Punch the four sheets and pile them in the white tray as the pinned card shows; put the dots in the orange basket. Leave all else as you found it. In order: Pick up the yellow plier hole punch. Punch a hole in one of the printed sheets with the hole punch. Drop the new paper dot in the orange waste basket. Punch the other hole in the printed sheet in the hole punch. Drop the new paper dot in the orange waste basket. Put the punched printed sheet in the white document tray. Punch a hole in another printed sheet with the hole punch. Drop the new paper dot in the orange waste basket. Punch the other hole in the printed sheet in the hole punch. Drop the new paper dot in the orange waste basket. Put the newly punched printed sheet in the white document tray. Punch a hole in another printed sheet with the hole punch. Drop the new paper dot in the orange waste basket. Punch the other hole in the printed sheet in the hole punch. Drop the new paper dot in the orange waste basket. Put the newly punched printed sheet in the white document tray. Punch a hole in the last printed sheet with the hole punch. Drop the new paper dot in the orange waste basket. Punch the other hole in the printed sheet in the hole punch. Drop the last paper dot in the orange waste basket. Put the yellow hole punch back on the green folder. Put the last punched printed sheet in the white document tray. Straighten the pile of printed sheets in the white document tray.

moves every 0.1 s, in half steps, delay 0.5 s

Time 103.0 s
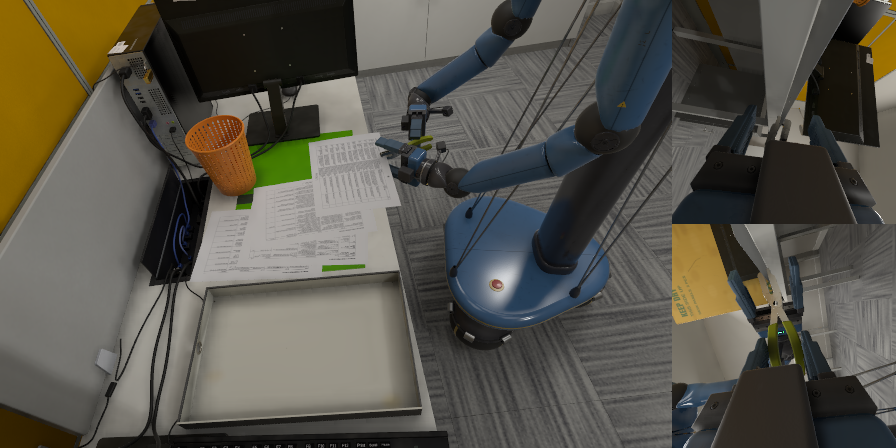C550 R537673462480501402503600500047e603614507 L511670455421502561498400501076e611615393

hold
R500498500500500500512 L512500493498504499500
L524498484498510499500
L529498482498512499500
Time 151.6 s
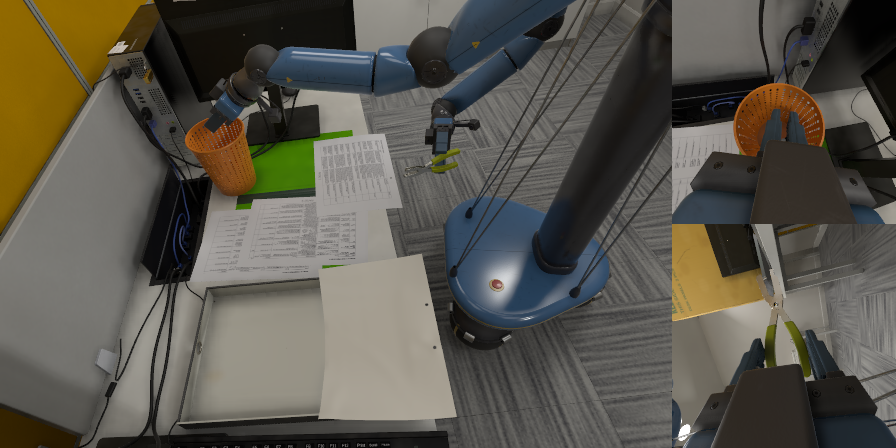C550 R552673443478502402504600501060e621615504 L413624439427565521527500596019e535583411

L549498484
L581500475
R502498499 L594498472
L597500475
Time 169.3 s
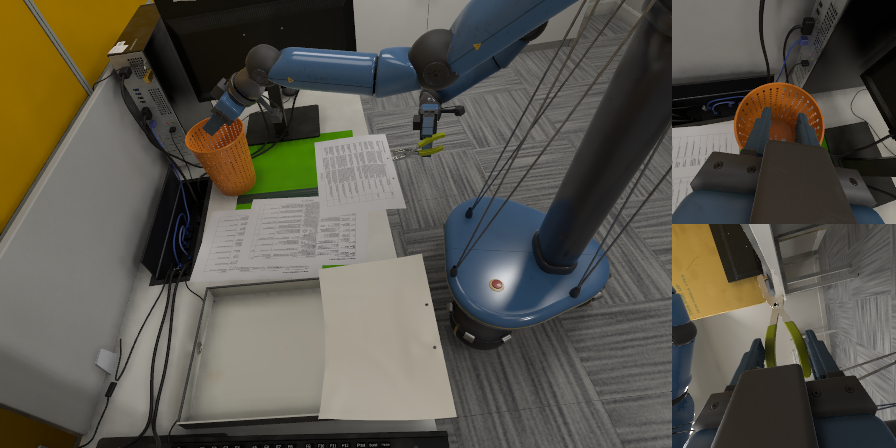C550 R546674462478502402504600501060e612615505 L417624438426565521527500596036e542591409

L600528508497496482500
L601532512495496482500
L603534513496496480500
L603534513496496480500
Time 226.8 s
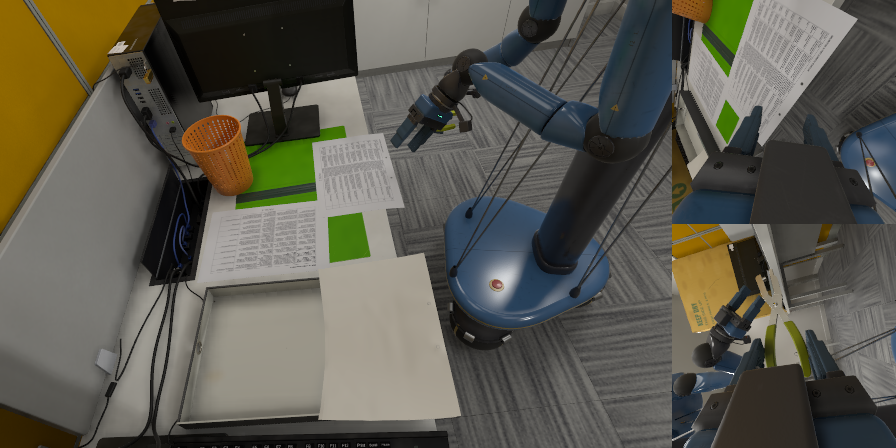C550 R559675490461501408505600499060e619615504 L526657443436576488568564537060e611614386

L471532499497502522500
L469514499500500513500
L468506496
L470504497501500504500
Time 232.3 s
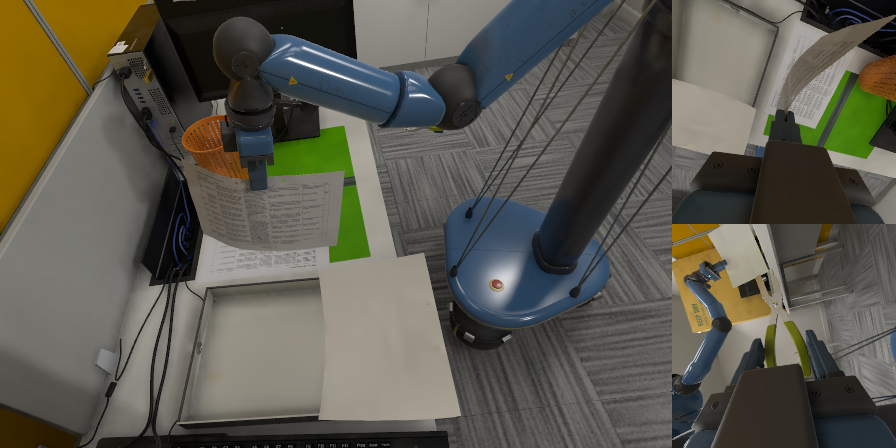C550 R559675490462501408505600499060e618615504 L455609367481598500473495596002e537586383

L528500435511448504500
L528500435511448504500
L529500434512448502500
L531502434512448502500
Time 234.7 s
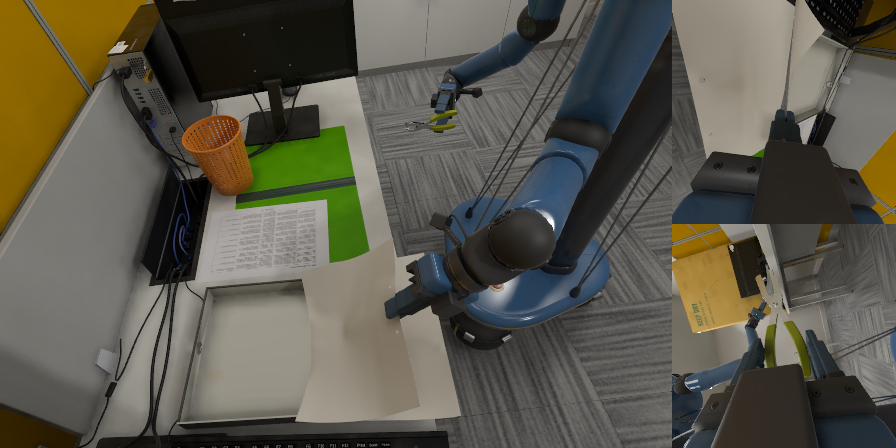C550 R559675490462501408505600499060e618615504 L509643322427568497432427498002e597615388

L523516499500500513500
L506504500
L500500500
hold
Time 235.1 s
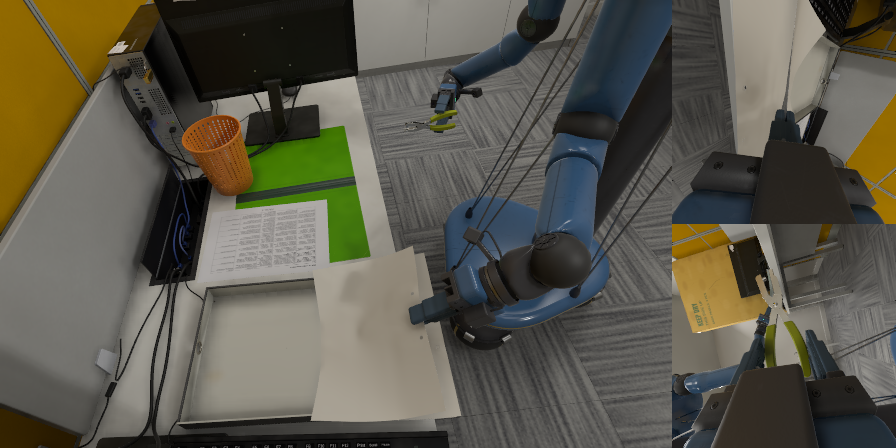C550 R559675490462501408505600499060e618615504 L518650322416555497445416499002e602615396

hold
hold
L500498500500500500514
hold
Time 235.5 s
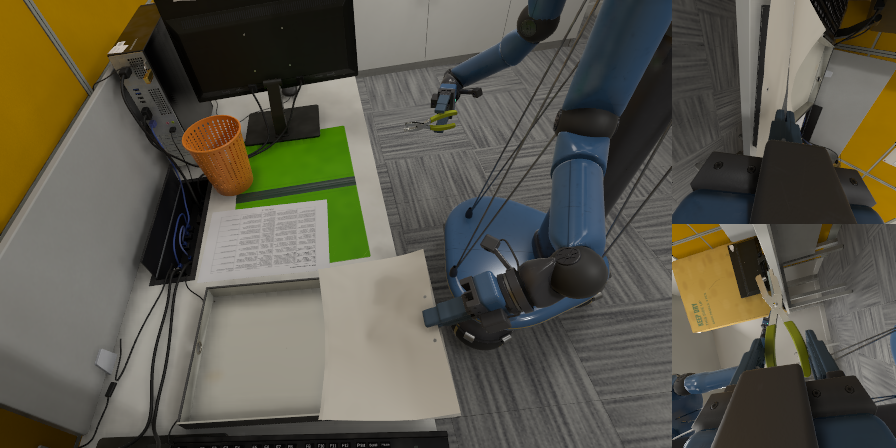C550 R559675490462501408505600499060e618615504 L522652322414550497450413499002e603615397

hold
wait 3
L509496499501500498500
L526490497500500494500
L532478499500500485500
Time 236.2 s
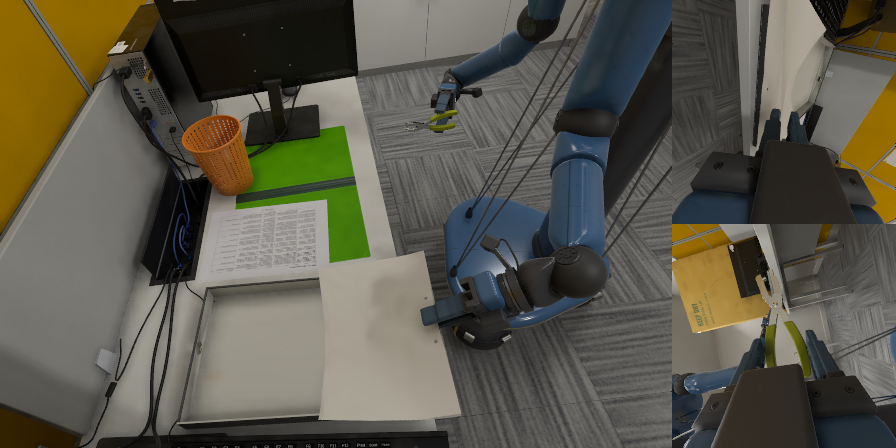C550 R559675490462501408505600499060e618615504 L521652322414550497450414499016e603615397

L527460502500500473500
L508446515500500465500
L482438532502500461500
L461444551500500465500
L452460569499500475500
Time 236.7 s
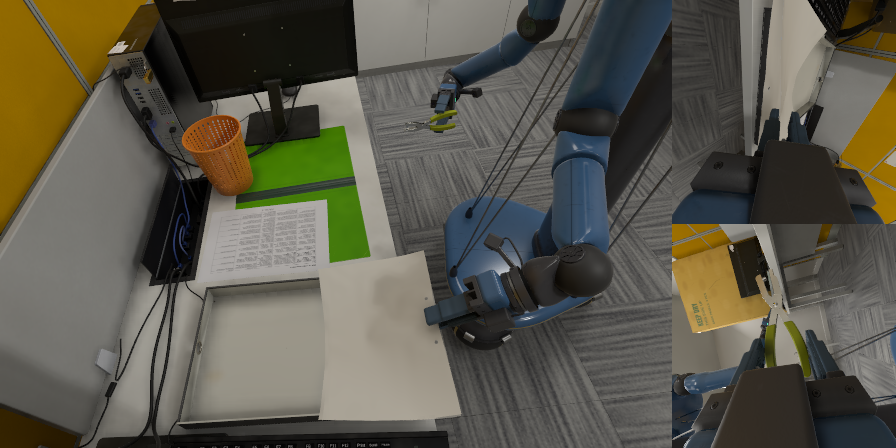C550 R559675490462501408506600499060e618615504 L524651322415552497448415499016e603615398

L446470580501502482500
L446474582500504485500
L451478583495512488500
L462486589486526490500
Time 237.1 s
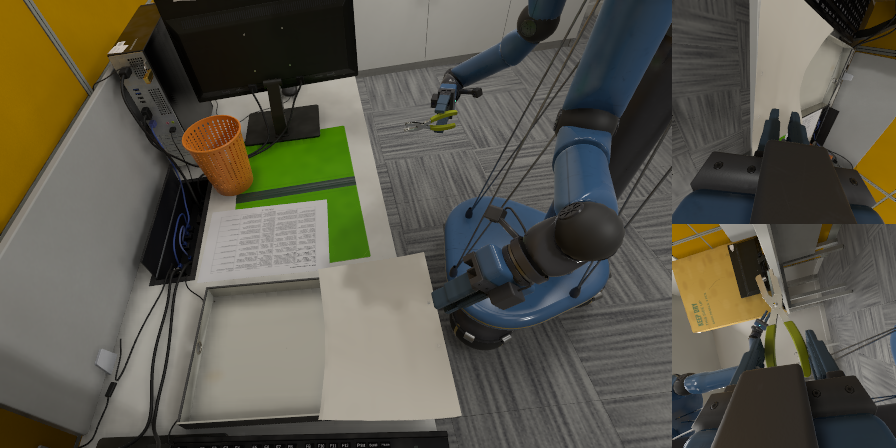C550 R559675490462501408505600499060e618615504 L526640326430572498429430498016e603615396

L473494588481540492500
L486500581478548497500
L494506574477552499500
L497506572475554499500
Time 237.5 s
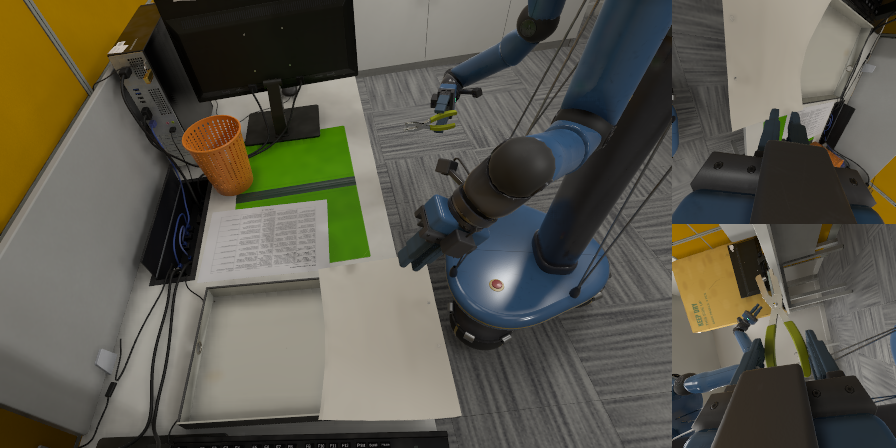C550 R559675490462501408505600499060e618615504 L514632342443582498418443499016e600615394

L495506572475554499500
L495508570475554499500
L495506572475554499500
L495506572475552499500
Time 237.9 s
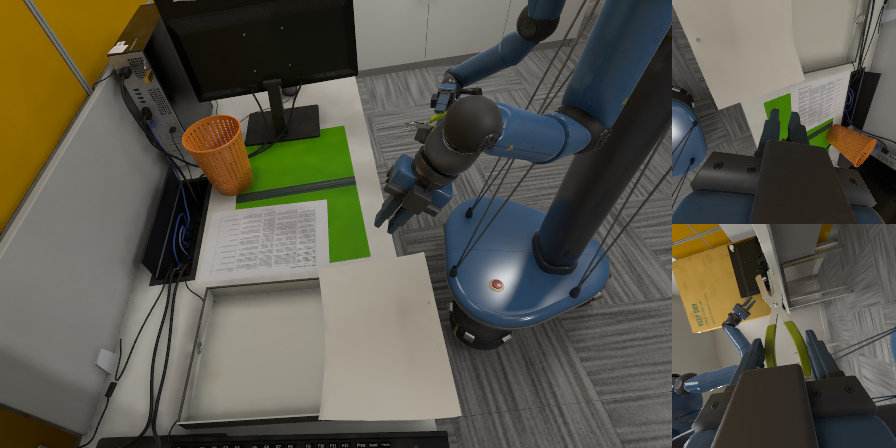C550 R559675490462501408506600499060e618615504 L507631361448586501418450529016e600615396

L495506570477552499500
L495506570477552499500
L495506570475552499500
L495506570476552497500
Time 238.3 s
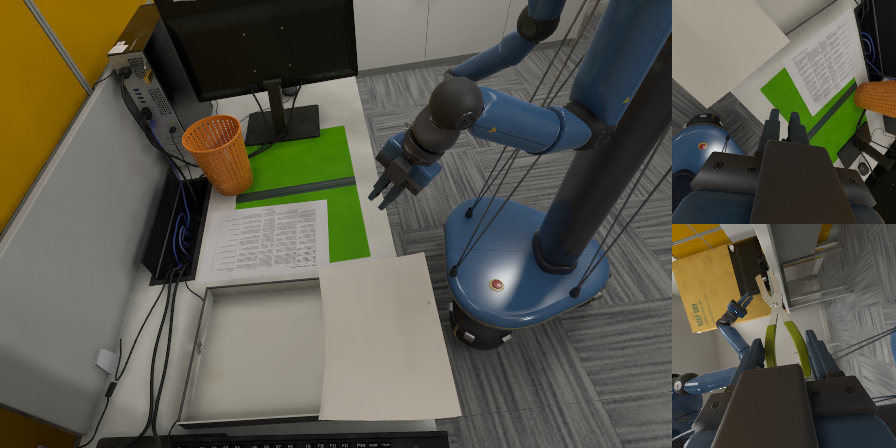C550 R559675490462501408505600499060e618615504 L506632377451587505438461568016e603615397

L495506570476552497500
L495506570475554499500
L496504553482540499500
L499502525492518500500
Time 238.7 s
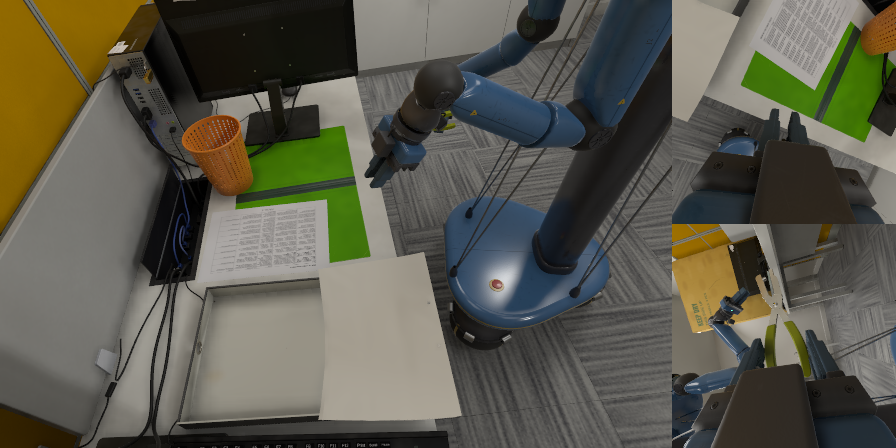C550 R559675490462501408505600499060e618615504 L504634393454589507470477593016e603615397

hold
hold
hold
hold
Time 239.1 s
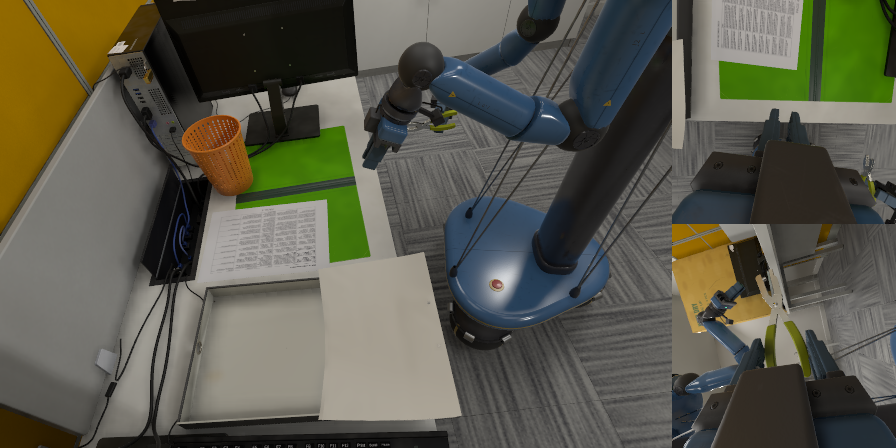C550 R559675490462501408506600499060e618615504 L503635408459591507510497599016e599615397

L466518496499518498514
L432538490496536493500
L419544484494542492500
L419544484494542492500
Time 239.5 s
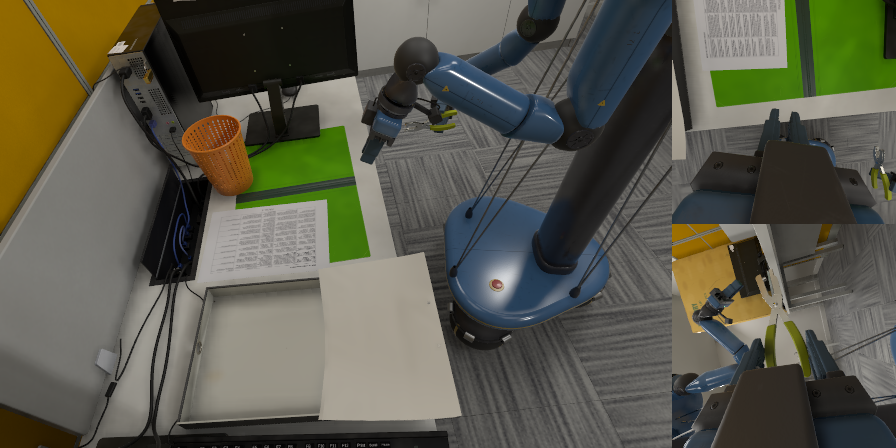C550 R559675490462501408505600499060e618615504 L503636411460592507518501598016e598615398

L421544484494542492500
L423542485496542493500
L423540485496542493500
L423542485494542494500
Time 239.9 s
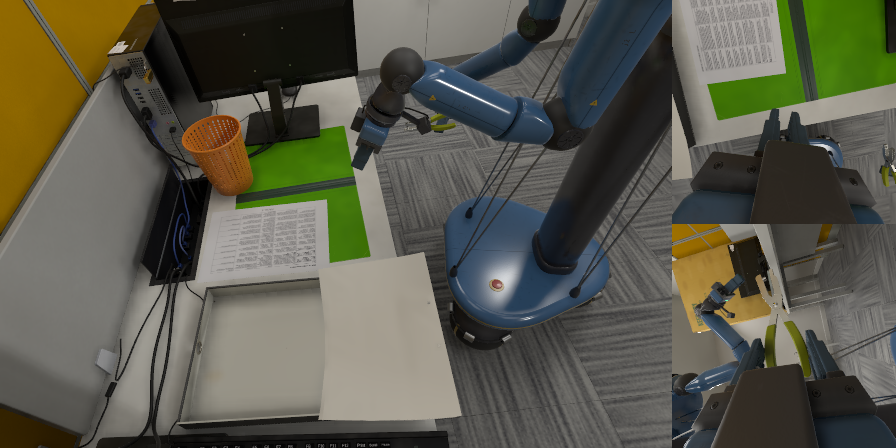C550 R559675490462501408505600499060e618615504 L496640410464593511531501595018e591615398

L429548487494538494500
L441552486495532494500
L467554492497520497500
L489554496
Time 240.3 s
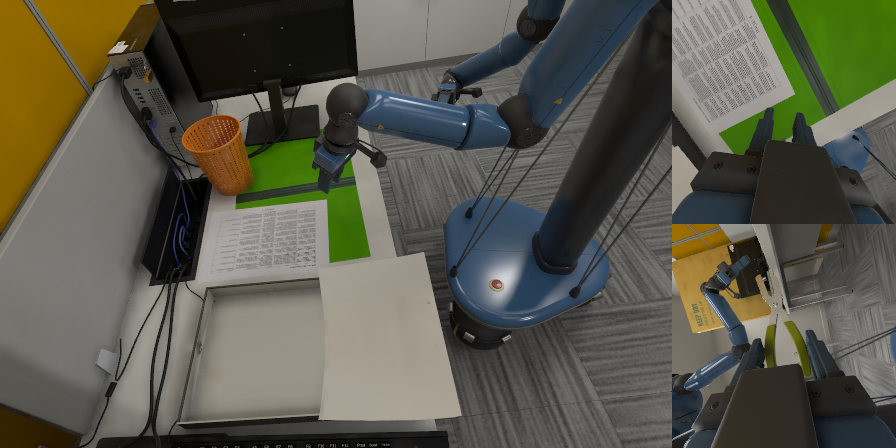C550 R559675490462501408505600499060e618615504 L476651406476595518564501577030e566607396

L500542500
L502524501
L502512501
L500504500
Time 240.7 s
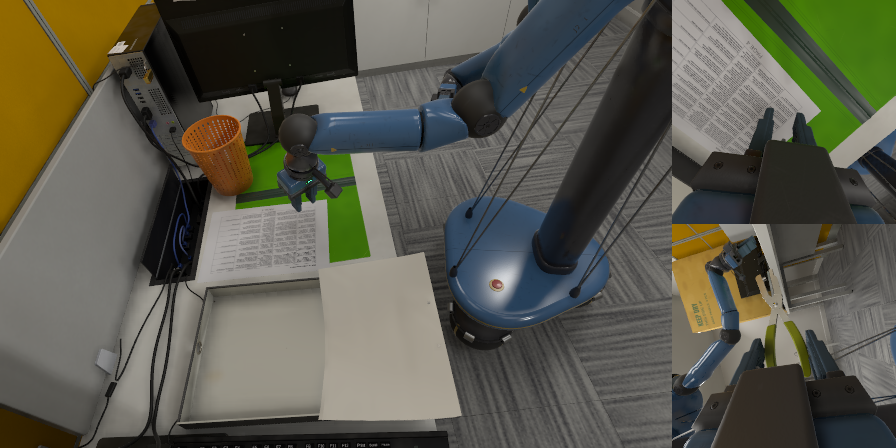C550 R559675490462501408506600499060e618615504 L461662403487597520582500557030e548597394

hold
hold
L506504521500484500500
L512504541500468500500
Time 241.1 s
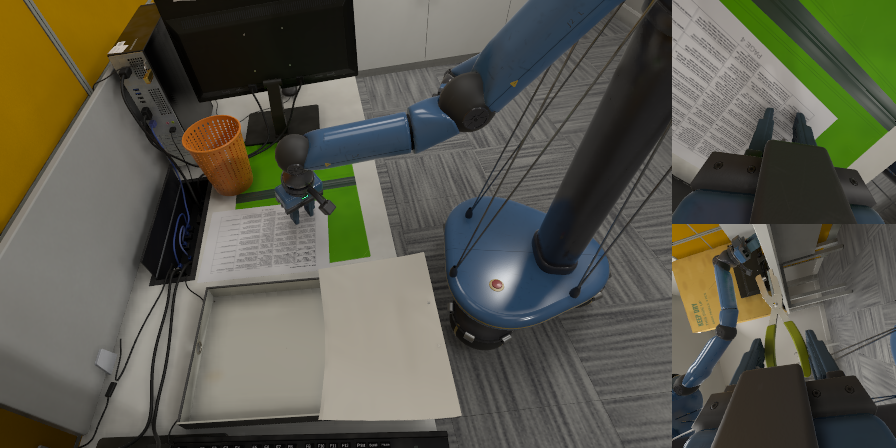C550 R559675490462501408505600499060e618615504 L461670402487597520583500556030e547596394

L515504553500460500500
L516504557500456500500
L518504558502456501500
L518504556502456501500
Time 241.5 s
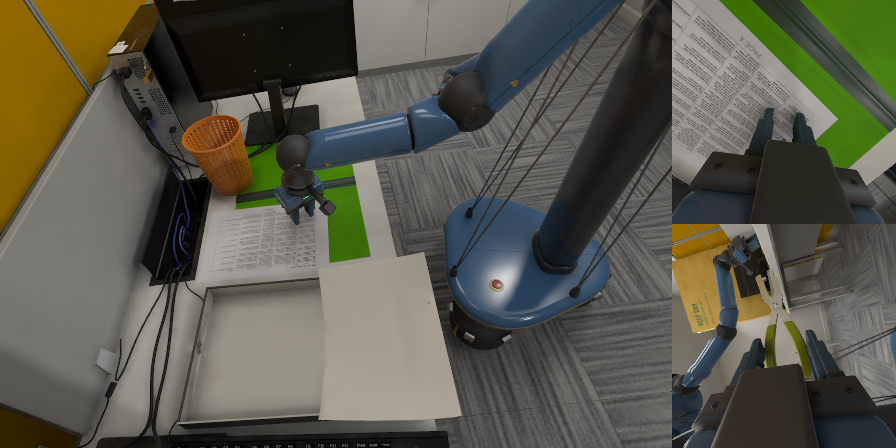C550 R559675490462501408505600499060e618615504 L461670403486597519582500558030e547596394

L518504556500456500500
L518504556500456500500
L521504555500456500500
L522508557501456498500
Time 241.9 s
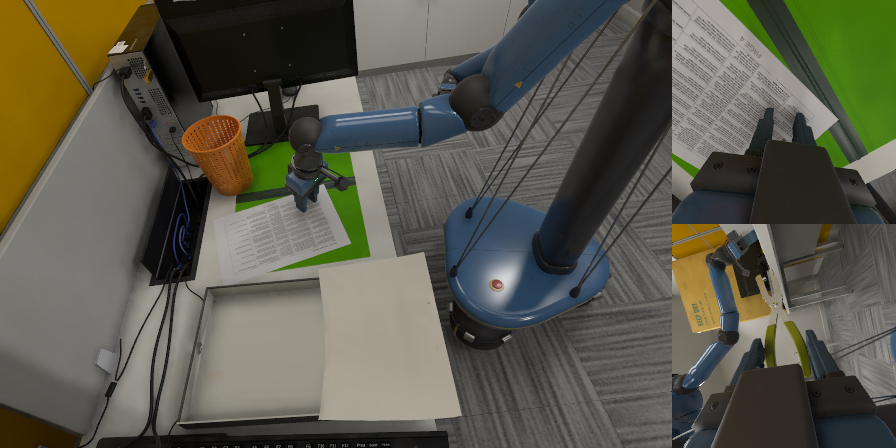C550 R559675490462501408505600499060e618615504 L464670414481597514560501580030e553600400

L518506556501456498500
L518504556500456500500
L522508557500456500500
L521506555502456501500
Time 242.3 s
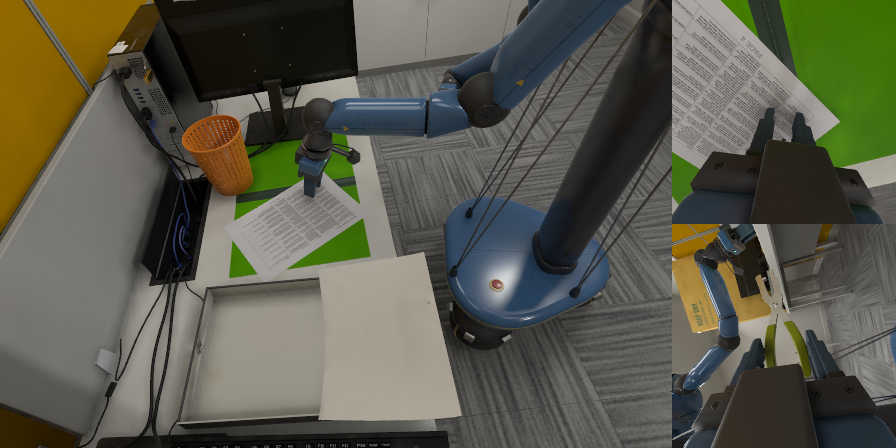C550 R559675490462501408505600499060e618615504 L467669426477597507531501595029e558603405

L521506555502456501500
L521506555501454498500
L523506555501456498500
L523506553500458500500
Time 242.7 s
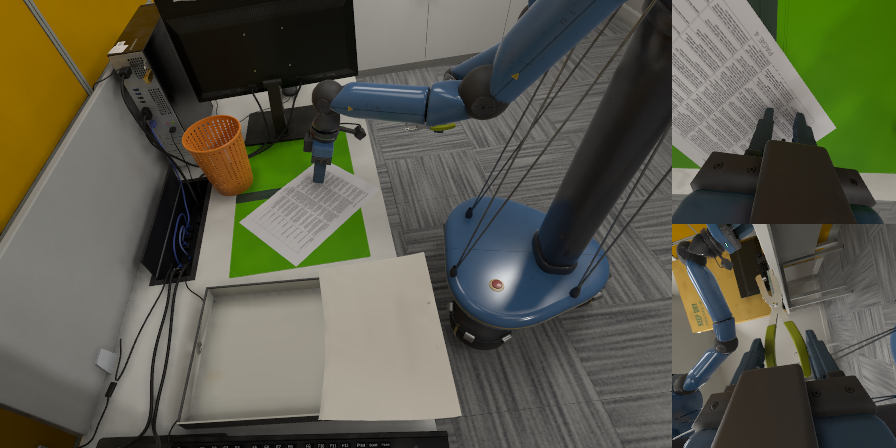C550 R559675490462501408505600499060e618615504 L471670438476597499498501600029e560603411

L521506548500460500500
L517506541501466498500
L512506522501480498500
hold
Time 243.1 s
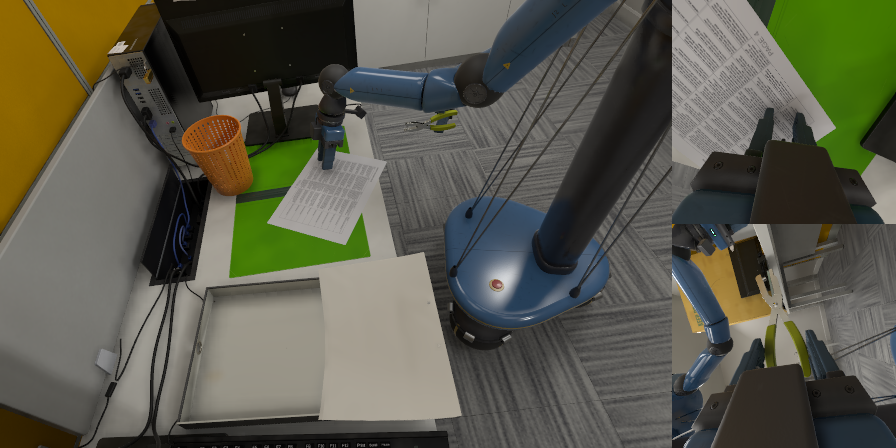C550 R559675490462501408505600499060e618615504 L475670450477597491465500594029e559601419

hold
L502506499
hold
L502506499500492500500
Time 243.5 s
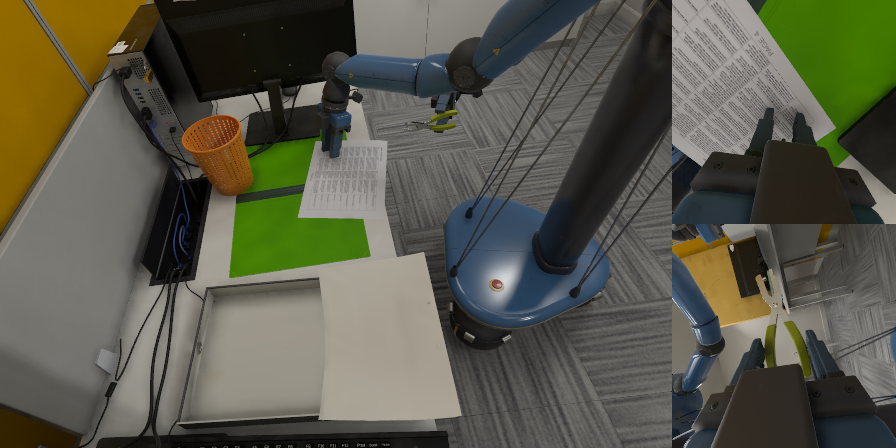C550 R559675490462501408505600499060e618615504 L478670460480597486442500581029e556597426

L502506499500486500500
L502506499501484498500
L503506497501482498500
L503506497500482500500
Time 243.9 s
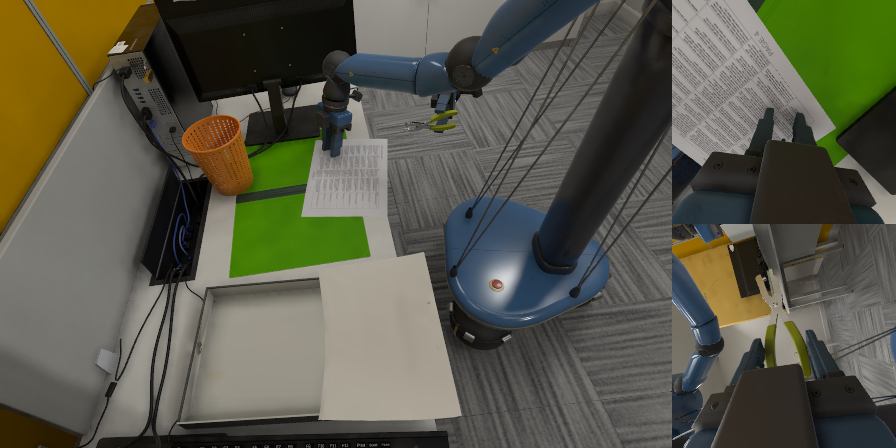C550 R559675490462501408505600499060e618615504 L478670460480597486441500581029e556597427

R499498496 L503504497500484500500
R496498478500498500500 L503498497500490500500
R492498458500496500500 L502484499
R491496449500494500500 L507454498500504500500
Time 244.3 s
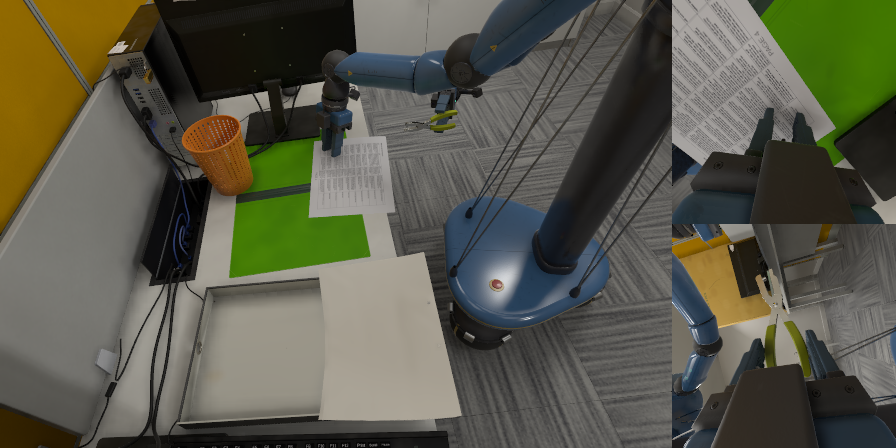C550 R559675490462501408505600499060e618615504 L479670460482597484433500574029e555596428

R493496448500494500500 L519432491500512500500
R492498450499494502500 L548446481499528502500
R492498451499496502500 L575468473498546501500
R492498451500496500500 L590480467498556501500
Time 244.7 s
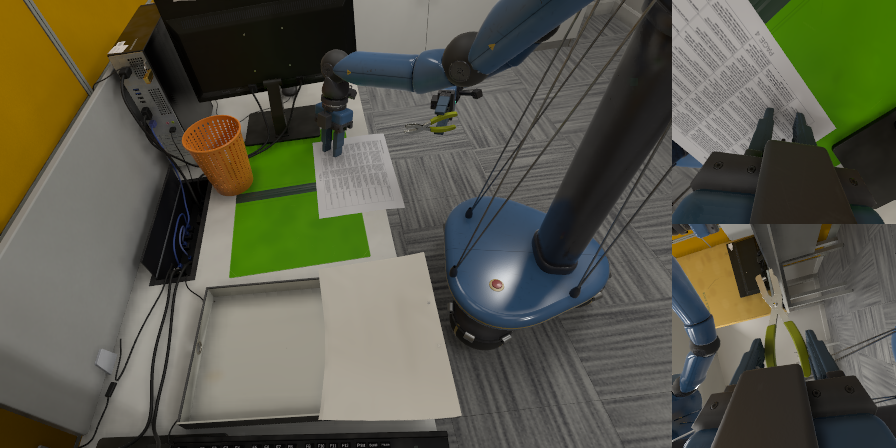C550 R558675485463501407506600499060e620615502 L479668460484597482426500568030e555595428

R492496450500494500500 L595482464499558504500
R491496447500494500500 L599482463499560504500
R491498447500494500500 L598482465498560501500
R493498448500494500500 L598482465498560501500
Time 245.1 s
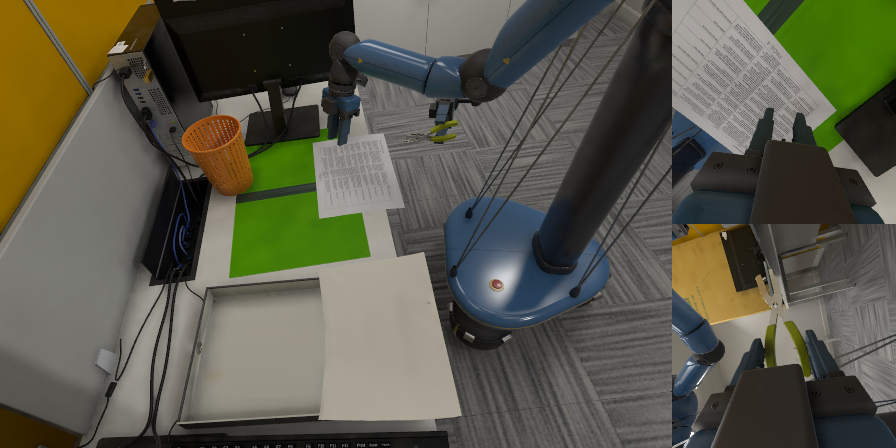C550 R557674475467501406505600499060e622615501 L486658457480597485438499579030e562602423

R491496449500496500500 L596482467499560504500
R491496449500496500500 L567488479499540502500
R491498449500494500500 L526496491498516499500
R489498448498494499500 L502500499
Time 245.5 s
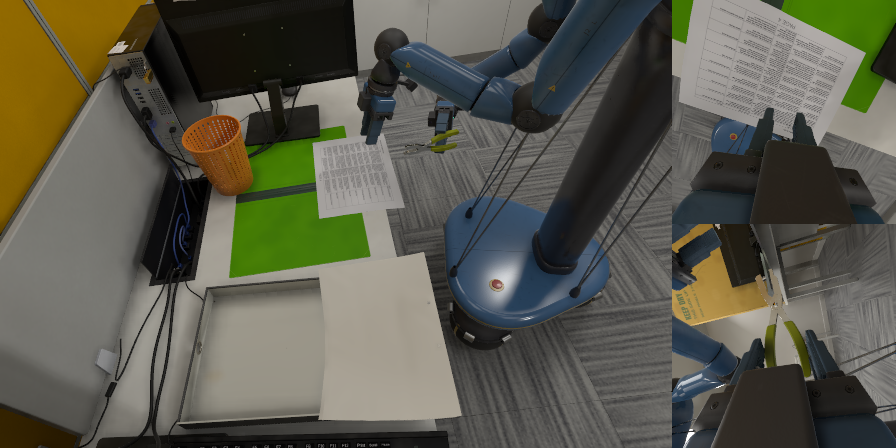C550 R555674463471501404506600500060e624615502 L508653450473596495478499598030e585613410

R488498450498494499500
R493498467
hold
hold
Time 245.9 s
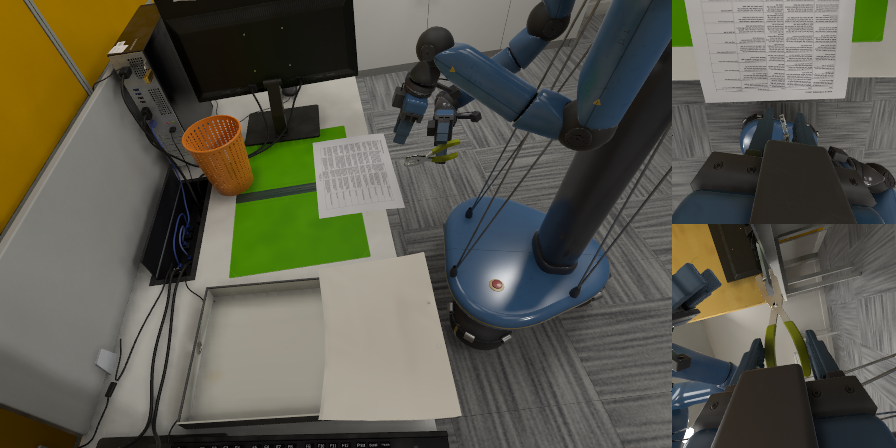C550 R554673452475501403506600500060e624615503 L524650445471596504513500599030e603615397

hold
R480502498501500502500
R464506495
R464504493
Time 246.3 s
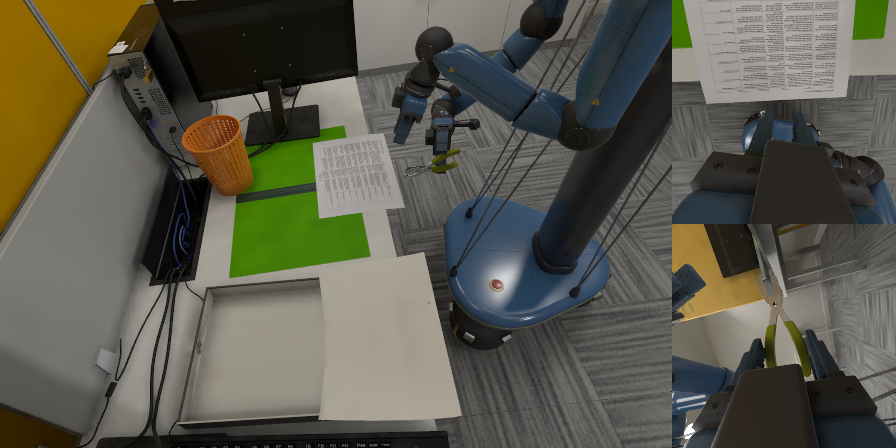C550 R552673443478501402506600499060e621615504 L524650445471596503513501599030e603615397

R475500492
R481498494
R485496495
R487496496
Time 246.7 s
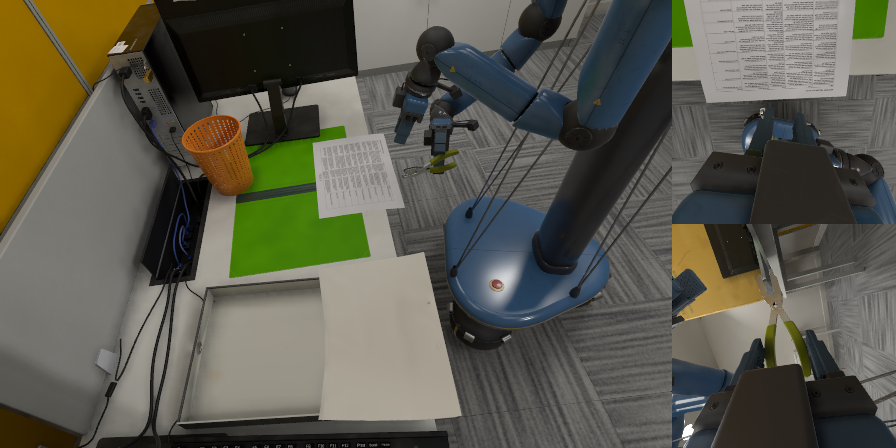C550 R549673443478501402505600500060e619615504 L524650445471596503513501599030e603615397

R489494496
R492496498
hold
hold
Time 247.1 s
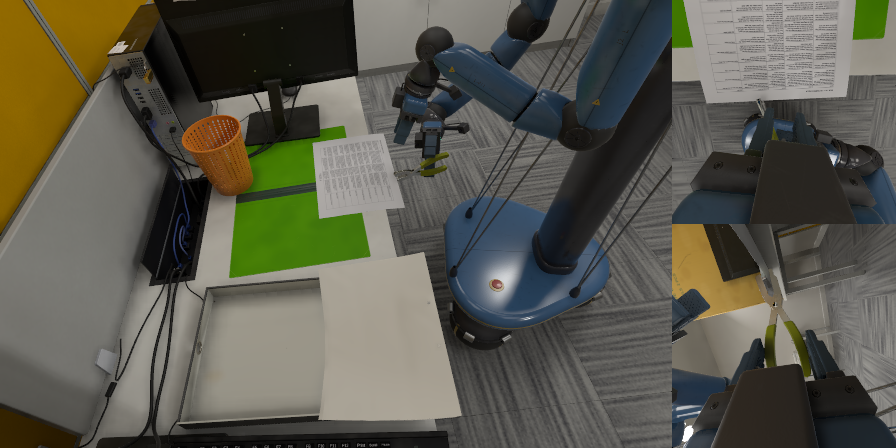C550 R544674441478501402505600500060e612615503 L524650445471596503513501599030e603615397

hold
R502500501500500500492
hold
R500498500
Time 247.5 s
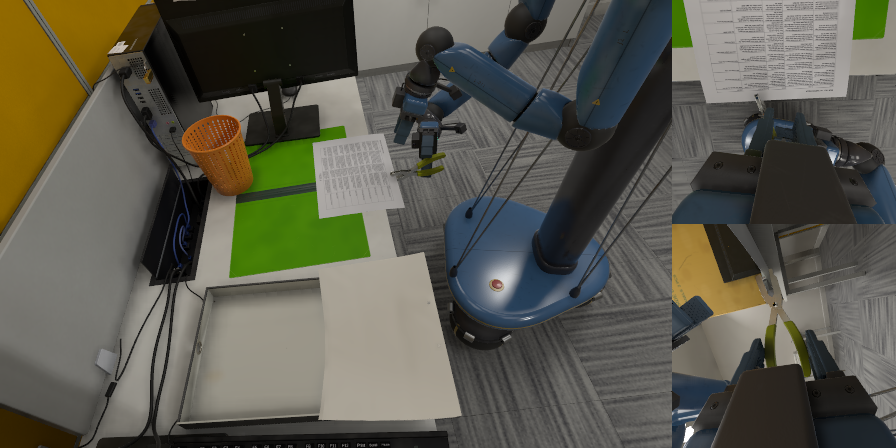C550 R542673440478501402505600500060e610615503 L524650445471596503513501599030e603615397

hold
R500500500500500500495
hold
hold
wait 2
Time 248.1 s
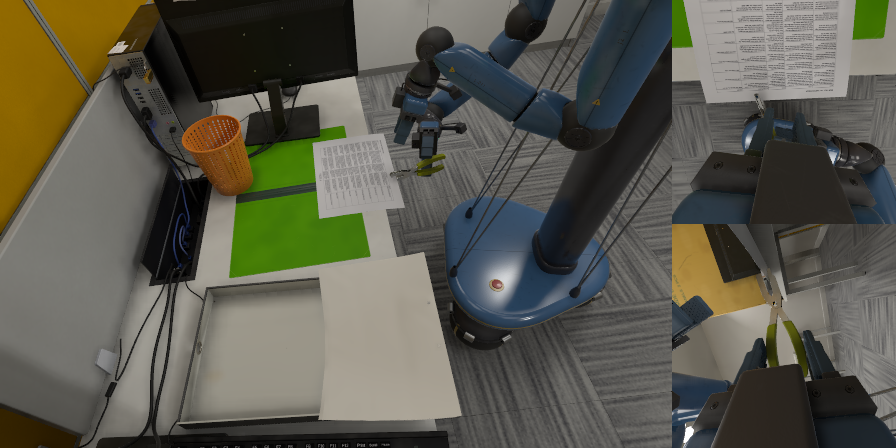C550 R542673441478501402505600500053e610615503 L524650445471596503513501599030e603615397

hold
L504506487522490511540
L506510473543480524540
R502500499 L509508465552478528540
L507506464552478528540
L506506466552476528530
L506506468550478528500
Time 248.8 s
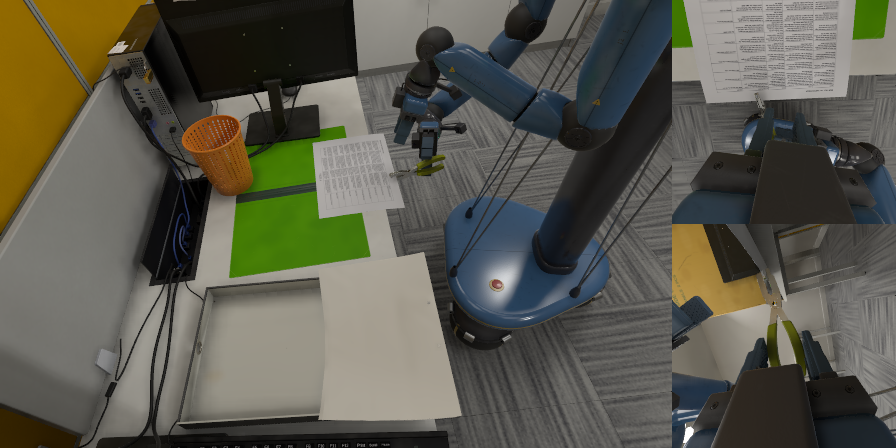C550 R542673441478501402505600500050e610615503 L524650445471596503513501599030e603615397

L506504468545480524500
L505504470542480521500
L504508474538482518500
L501514482536484513500
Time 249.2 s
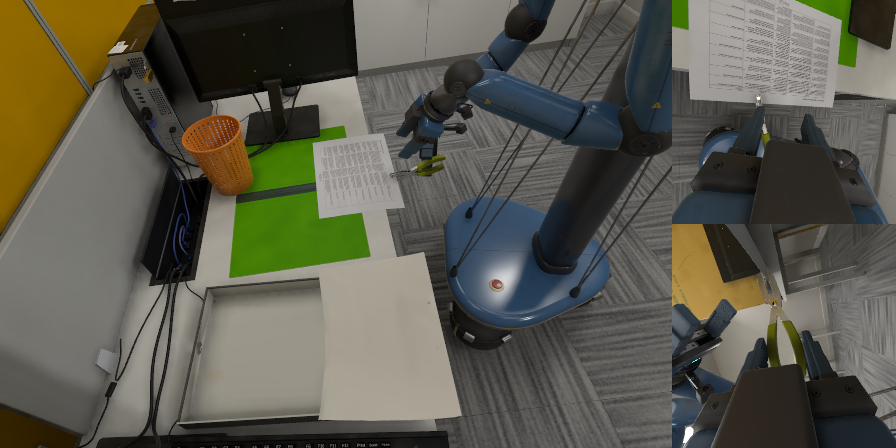C550 R542673440478501402505600500050e610615503 L525652438451582529501467594061e625612386

L502518488537486509500
L501522490538486507500
L500526492538486505500
L499528496538488505500
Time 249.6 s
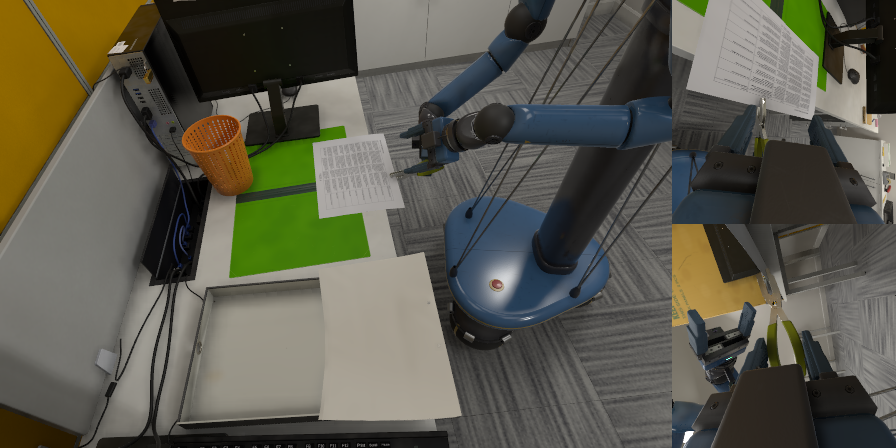C550 R542673441478501402505600500050e610615503 L527654431432558545497436577076e644605388

L499530496541488504500
L500532494545486503500
L500534494547484504500
L487530500543490505500
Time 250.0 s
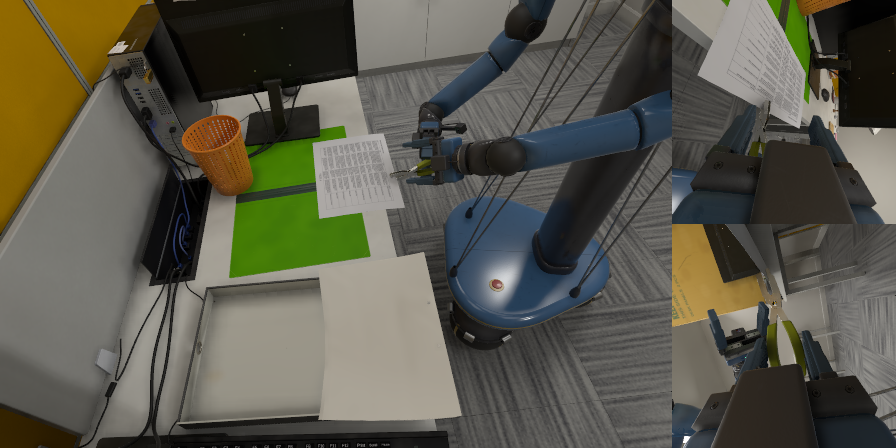C550 R542673441478501402505600500050e610615503 L527659428421536550494415553076e646605395

L476524511532500504500
L466514521518510503500
L464506529508516502500
L463502531504518501500
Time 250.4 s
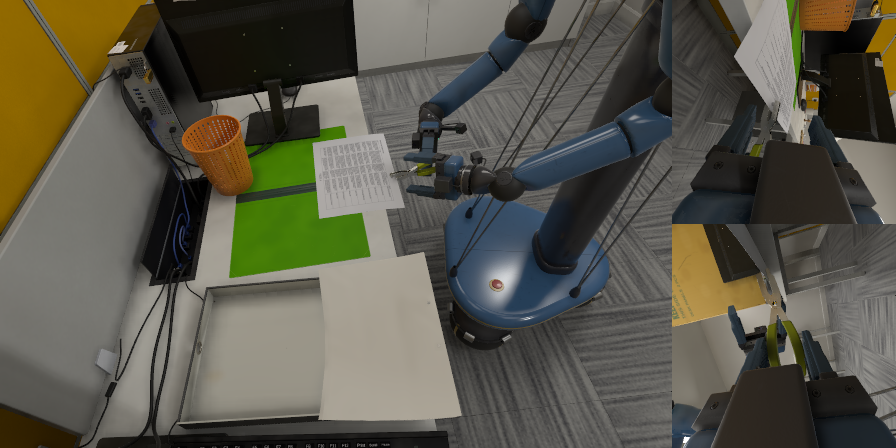C550 R542673441478501402505600500050e610615503 L527665427416520551493404527076e642607397

L466500529501516502500
L478500518499510502500
hold
hold
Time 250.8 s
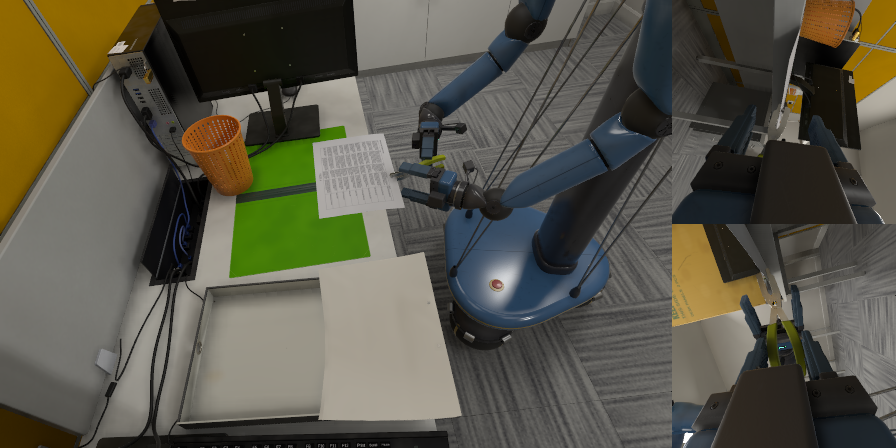C550 R542673440478501402505600500050e610615503 L523671429415504553497400503076e629612396

hold
hold
hold
R500498500500500500492
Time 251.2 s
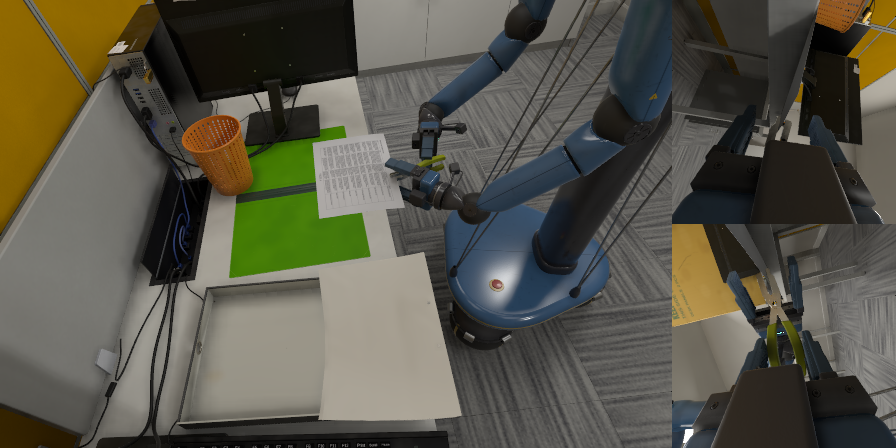C550 R542673441478501402505600500050e610615503 L516671434421502562499400501076e619614397

hold
hold
hold
hold
hold
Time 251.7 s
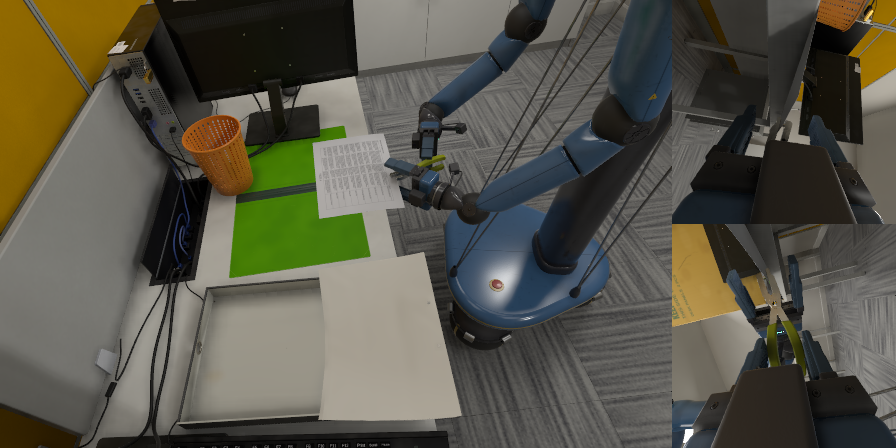C550 R542673441478501402505600500050e610615503 L516671434421502562498400502076e619614397

R500500500500500500492
hold
hold
hold
hold
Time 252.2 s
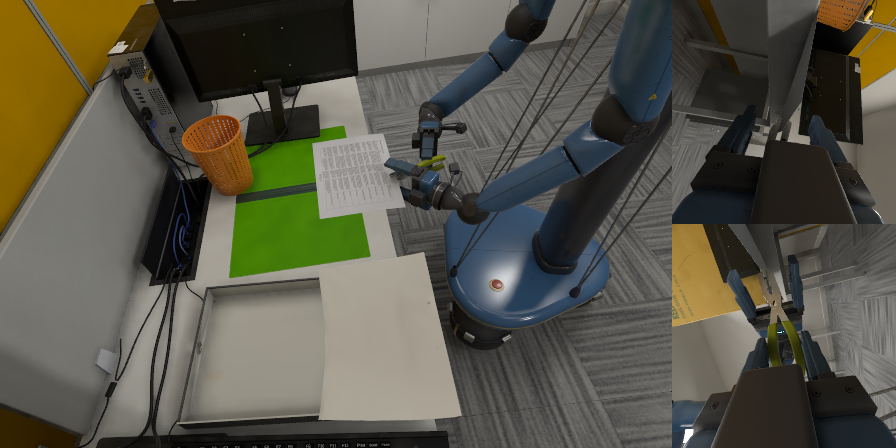C550 R542673441478501402505600500047e610615503 L516671434421502562498400502076e619614397

hold
R500498500498500499512 L511498491500496500500
L522498482501490498500
L527498479499488498500
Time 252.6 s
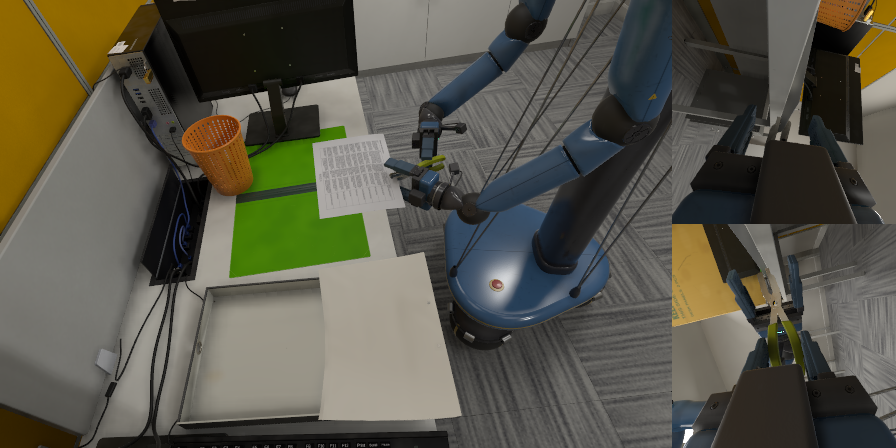C550 R542673441478502402505600500047e610615503 L516671434421502562498400502076e619614397

L527498479499488498500
L525498479498488499500
R500500500 L525498480498488499500
L525498480499488498500
